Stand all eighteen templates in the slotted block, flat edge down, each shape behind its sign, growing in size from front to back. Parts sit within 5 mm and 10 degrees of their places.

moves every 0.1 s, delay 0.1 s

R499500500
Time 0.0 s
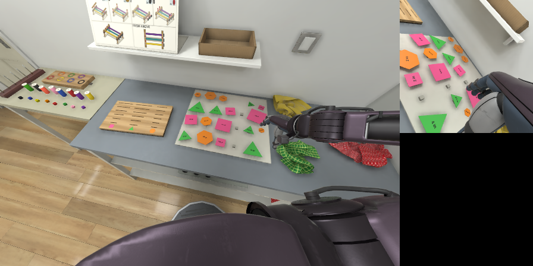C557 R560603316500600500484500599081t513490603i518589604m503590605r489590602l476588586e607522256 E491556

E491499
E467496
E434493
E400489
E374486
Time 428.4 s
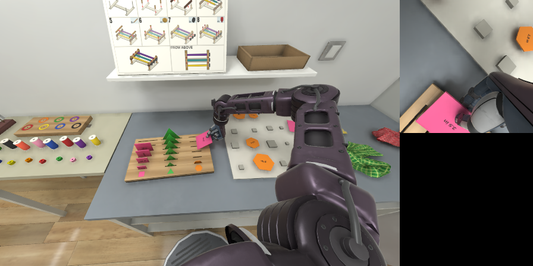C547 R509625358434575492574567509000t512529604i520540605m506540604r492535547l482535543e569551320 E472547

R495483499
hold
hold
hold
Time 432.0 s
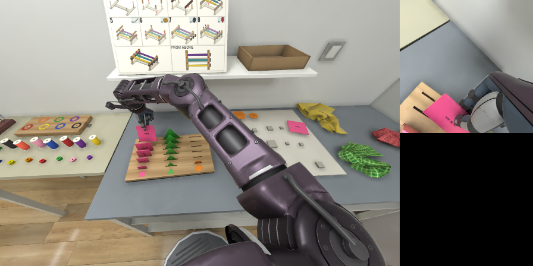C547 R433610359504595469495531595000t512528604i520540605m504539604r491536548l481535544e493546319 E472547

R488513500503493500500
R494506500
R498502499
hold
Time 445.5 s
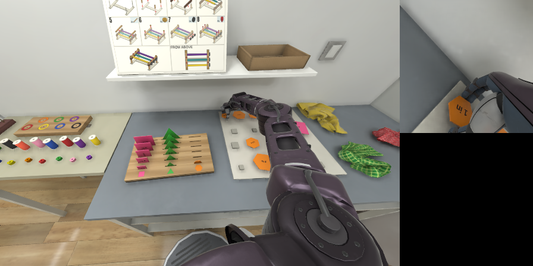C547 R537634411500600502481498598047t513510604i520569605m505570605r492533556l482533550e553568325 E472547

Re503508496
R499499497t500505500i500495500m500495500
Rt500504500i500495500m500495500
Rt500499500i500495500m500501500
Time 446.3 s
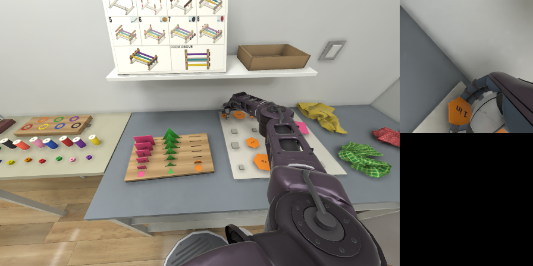C547 R537634411500600503480497598039t513513604i520564605m505565605r492533554l482533549e554570324 E472547

Rm500496500r500500498l500500498
R499498498r500500498l500500498
R499497498i500497500r500500498
R499494498500499499500
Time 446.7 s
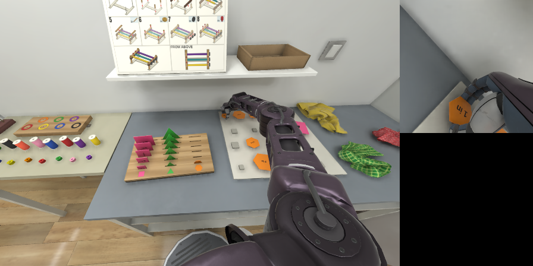C547 R536633411500600503480497598038t513514604i520564605m505565606r492533552l482533547e555570324 E472547

R500489499
R500485499499499500500t500506500m500497499r499501499l500501499
R500482500
R499485499
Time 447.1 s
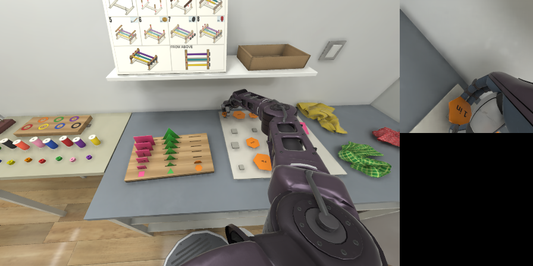C547 R537629411500600502479498598038t513513604i520564605m505565606r492534551l482533546e556568324 E472547

hold
R499497499
hold
hold
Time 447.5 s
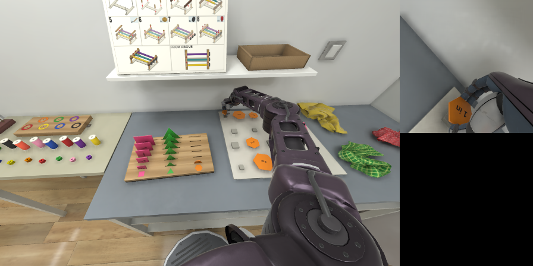C547 R537627411500600502479498598038t513513605i520564605m505565605r491534550l482534546e556566324 E472547

hold
hold
R498498495500502500500
R496497491499505500500
R494495485499510500500
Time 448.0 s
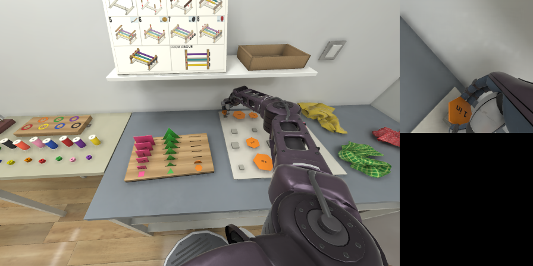C547 R536626410500600501481499598038t513513605i520564605m505565605r491534550l482534546e557566324 E472547

R491495480498514499500
R490494476498518499500
R489494475498519500500
R488493474498520500500
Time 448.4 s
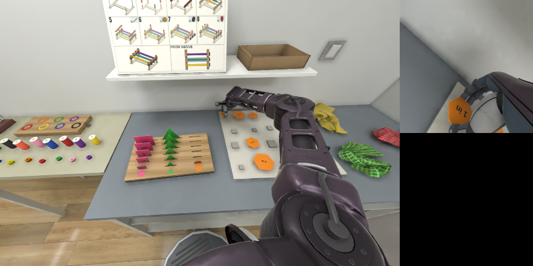C547 R533625403501600499501501600038t513513605i520564605m505565605r491534550l482534546e562562323 E472547

R488494474497521500500t499506499r500501499l500500499
R488495474497521501500
R488497474497521501500
R488498473497520501500
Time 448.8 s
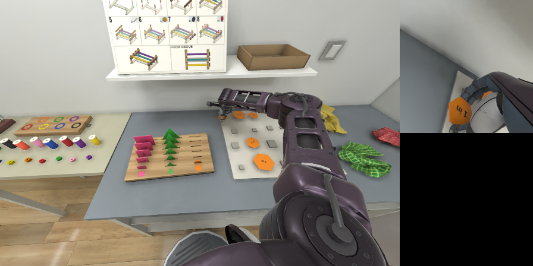C547 R528623393499600496528504596038t512513605i520564605m505565605r491535549l482534545e565559322 E472547

R487499473497520501500
R488499474497520501500e494495503
R488499474497520501500e489489506
R488499474497520501500e489485506
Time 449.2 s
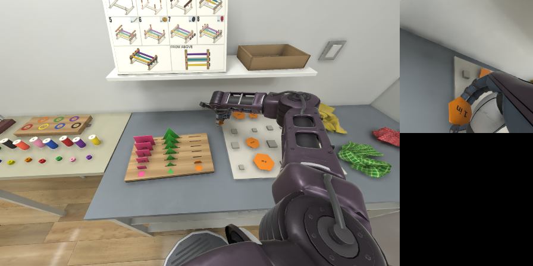C547 R524623382496600493553508584038t512513604i520564605m505565605r491535549l482534545e563558322 E472547

R488499474498520501500
R489499474498520501500
R488499474497520502500e481474506
R489499473498521502500e481472505
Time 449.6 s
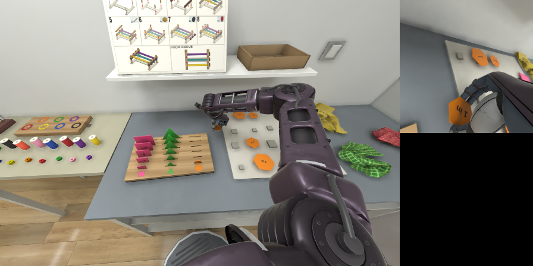C547 R519623372492599491574511566038t512513604i520564605m505565605r491535549l482534545e559553324 E472547

R489501473498521502500e482480504
R489503473498520502500e484486503
R489505474498520502500t501506499e483488503
R489506474498520502500e483490503
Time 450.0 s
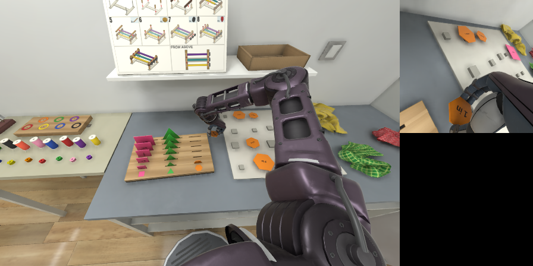C547 R515624362487599492589515543038t512513604i520564605m505565605r491535549l482534545e552544326 E472547

R488507474498520502500e486497503
R489509476499518502500e489499502
R491510478499516502500e488498502
R494509484500512502500
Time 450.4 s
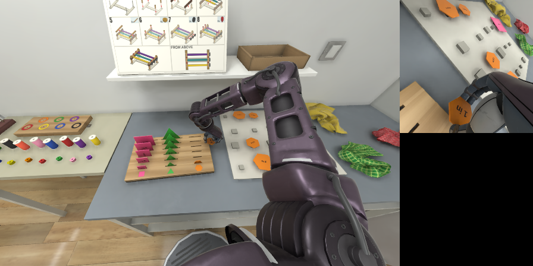C547 R511627352482598494597519518038t513514604i520564605m505565605r491535549l482534545e546542327 E472547

R495506489500508501500
R498504494
hold
hold
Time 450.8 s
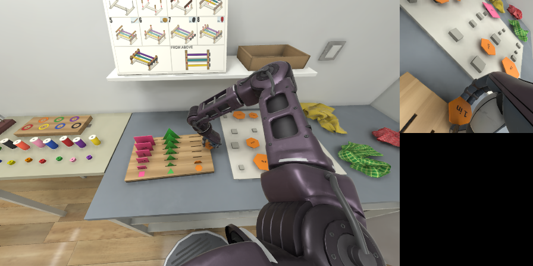C547 R509630349481598496598520508038t513514604i520564605m505565605r491535549l482534545e543542328 E472547

hold
hold
hold
R499500499
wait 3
R499503500500501497500
R497506501500501494500
R497507500501501495500
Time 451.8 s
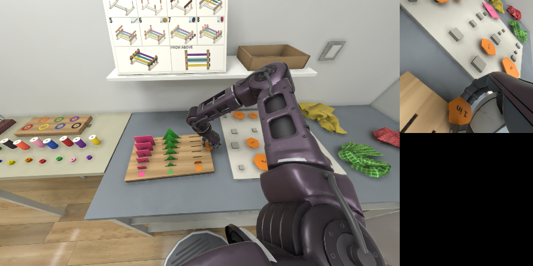C547 R509631349483598496598517508038t513514604i520564605m505565605r491535549l482534545e542543328 E472547

R498505499
R500503499
R500501499500500500500
hold
